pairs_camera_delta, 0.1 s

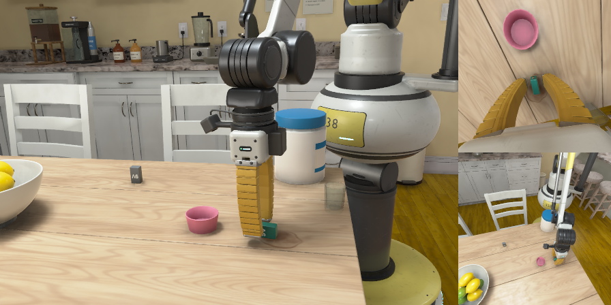R 48 119 657, 6 96 29, 35 -29 89, 36. Camera 327, -3 -96 -29

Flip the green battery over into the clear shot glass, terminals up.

position x=-2 y=+1 z=+1 rotation rx=-2.9 ry=+2.6 rz=-8.2 grip=-1
